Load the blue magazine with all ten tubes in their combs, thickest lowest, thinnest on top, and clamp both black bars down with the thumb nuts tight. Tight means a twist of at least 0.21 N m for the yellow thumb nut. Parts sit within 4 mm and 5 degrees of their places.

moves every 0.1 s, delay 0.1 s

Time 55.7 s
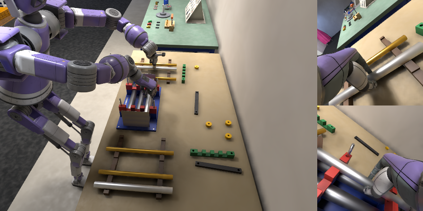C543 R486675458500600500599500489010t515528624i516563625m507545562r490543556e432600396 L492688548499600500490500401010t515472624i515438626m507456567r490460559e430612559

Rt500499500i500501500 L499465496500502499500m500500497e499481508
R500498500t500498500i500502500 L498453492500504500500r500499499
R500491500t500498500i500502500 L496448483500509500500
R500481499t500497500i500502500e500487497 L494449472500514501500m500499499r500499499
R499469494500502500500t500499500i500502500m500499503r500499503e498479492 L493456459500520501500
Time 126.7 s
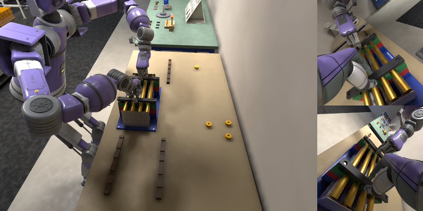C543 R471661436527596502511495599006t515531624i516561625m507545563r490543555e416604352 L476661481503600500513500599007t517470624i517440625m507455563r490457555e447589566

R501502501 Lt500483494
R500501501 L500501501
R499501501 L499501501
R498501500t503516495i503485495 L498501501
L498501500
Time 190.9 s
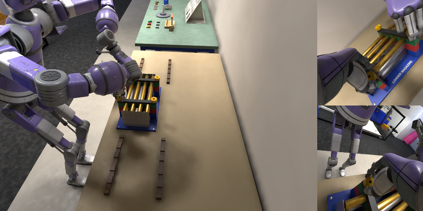C543 R451661438500600500432500573020t514528624i524563626m506564625r490542557e413600380 L455661483500600500408500539020t517472624i524437625m507436625r490459557e423584562

R501500500
R501500501500502500500 L501499501500502500500r500499499
R501500501500519500500 L501500501500519500500
R501500500500539500500e479496471 L501501501500539501500e489485512
R500500500500539500500 L501500501500539500500
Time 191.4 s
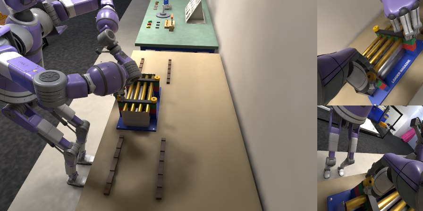C543 R451661438500600500441500581021t515528624i524564626m506564625r490543556e412600378 L455661483500600500413500549021t516472624i524438624m507436625r490457556e422584564

R500500500500527500500 L501500501499527500500e498478497
R501500500500521500500 L501500501500521500500i498513496
R501500500501519500500 L501500501500519500500
R500500500501518500500 L502500501500519500500
R500500500500517500500 L503500501500518500500e502499496
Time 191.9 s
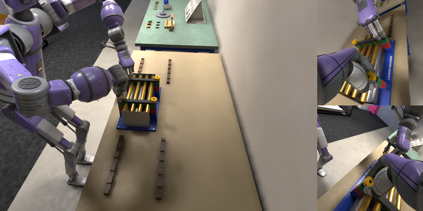C543 R451661438500600500491500600021t515528624i524564626m506564625r490543556e403598367 L455661483500600500451500587020t515472624i525438625m507435625r490457556e420572562

R500500500500512500500e494494494 L502499501500512500500
R500500501500505500500 L502499501
hold
hold
R501500500500512500500 L503500500500513500500e499525511
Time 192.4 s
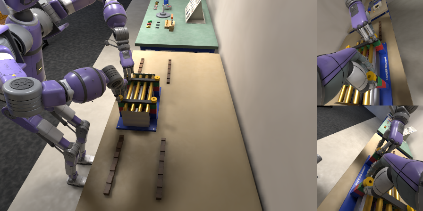C543 R451661438500600500509500600021t514528624i524563626m506564625r490543556e400596365 L455661483500600500467500594020t515472624i525438625m507435625r490457556e421573562

R501500500499525500500e491485492 L503500500500525500500e500544515
R501500500499529500500 L502499500500529500500e502543507
R501500499500531500500 L503500500500531499500
R500500499500532500500e493497495 L502499500499533500500
R500501500500532500500e493511494 L502499500499533500500
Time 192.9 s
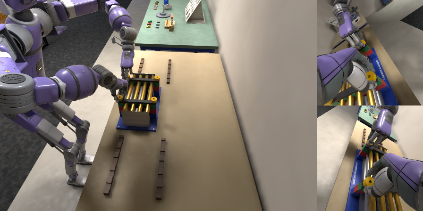C543 R451661438500600499548501588021t514528624i524564626m506564625r490543556e397590362 L455661483500600501508499600020t515472624i525438625m507435625r490457556e422589565

R500500500501532500500e494521496 L503499499500531500500t501470489m498517493
R501500499501521500500 L502499499500520500500
hold
Rt509532487
hold
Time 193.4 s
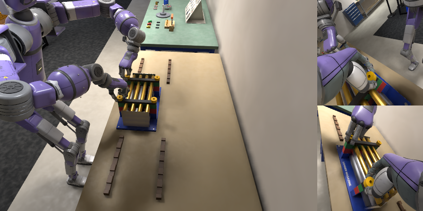C543 R451661439500600501579500561021t512528624i524563626m506565625r490543556e394596360 L455661483499600500548500588020t516472624i525438625m505435625r490457556e426594558

R501500499499503500500 L502499498500504499500
R501500500499514500500 L502499499500523499500
R501500500500526500500 L503500499500544500500
R501500499500532500500 L502500498500553500500
R501500499500533500500 L502499498500551500500e516501455
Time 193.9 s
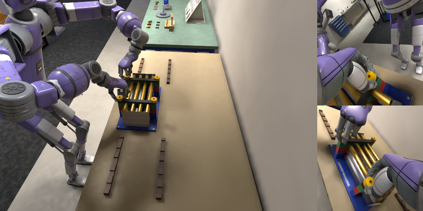C543 R451661439500600500590500544021t513528624i524563626m506564625r490543556e396598361 L455661484500600500575500566020t516472624i525438625m505435625r490457556e430596550

R501500499500533500500 L501499498500532500500
R500500499500530500500e518505517 L501499497500511500500
R501500499500520500500t511533487m499483493
R500500499500508500500
hold
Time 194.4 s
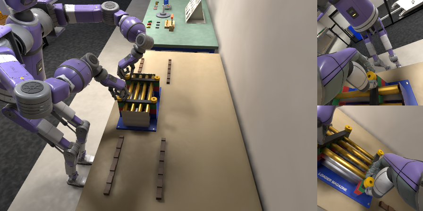C543 R451661439501600500600500493020t510528624i524562625m506565625r490543556e403602368 L455661484500600500597500524020t517471624i525437625m505435625r490457556e434596538

Rt513533487
R500500499499502501500 L501499498500503500500t497471489i497514495m500517492
R500500498499509501500 L501500498500513500500
R500500499500517500500 L500500498500523499500
R500500499500520500500 L500500498500528499500e504496479
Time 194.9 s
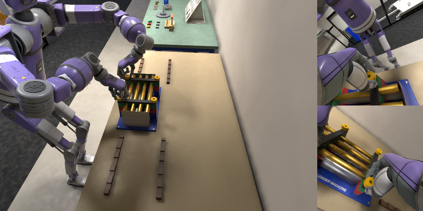C543 R451661439500600500599500486021t511528624i524563625m506565626r490543556e405603370 L455661484500600500599500516020t517471624i525437625m505435625r490457556e434597536

R500500499500519501500t513533486i497482493 L501500498500527500500
R500500499500512501500 L500500497500517501500
Rt515533486i496482493m499483492
L500500498t495472488
R500500499500501500500
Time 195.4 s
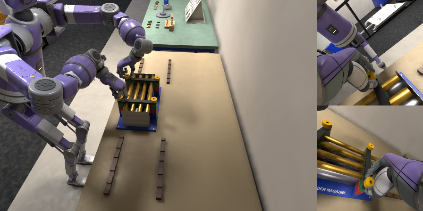C543 R451661439500600500593500462020t511528624i525562625m506565626r490543556e409605375 L455661484500600500598500482020t518471624i525437625m505435625r490457556e436596529

Rt512526491i497486495m500487494 Lt497479492i498511496m500513494
Rt504509498i499495499m500496499 Lt498492498i499504499m500505498
Rt500499500i501500500m500501500 Lt500501500i500499500m500499500
Rt500499500i500501500m500501500 Lt500501500i500499500m500499500
Rt501499500i500502500m500502500 Lt500502500i500499500m500498500
Rt501499500i499503500m500502500 Lt499502500i500498500m500498500
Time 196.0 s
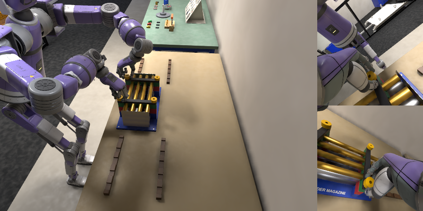C543 R451661438500600500592500462024t510525624i525563626m506566626r490543556e409605375 L455661483500600500598500481024t519473624i525435626m505434625r490457556e436596529

Rt501496500i499506500m500505500r500499502 L500500499500497500500t499505500i500494500m500495500r500501502
Rt503491500i500512500m500509500r500499505 L500500499500478499500t497508500i499491499m501494500r500501505
Rt503493500i499513499m500507500r500498506 L500499500500457499500t497506500r500501505e494500532
Rt503496500i499511499r500498506 L500499502500447500500t498502500i499497500m501498500r500501506
Rt502500500i499507499r500499505 L500499501499444501500i500500501r500501505e486499547
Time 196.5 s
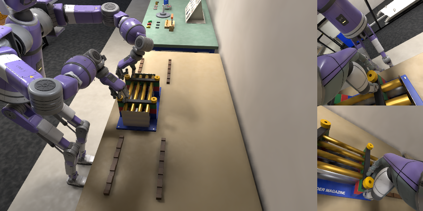C543 R451661438500600500592500461042t513518624i524575625m506575626r490541560e409605375 L455661483501600500599499513038t516480624i524426625m505427625r490458560e435596535

Ri500499500 L499500500499445500500r500501504
Ri500496501r500500502 L499500500499446500500i500501500e479494547
Ri500495501r500500501 L500499501499444500500t499500500
L500499501499449500500t499498500i500504500m500503500r500500501e479487534
Ri500498500 L499499500498468500500t499496500i500505500m500505500
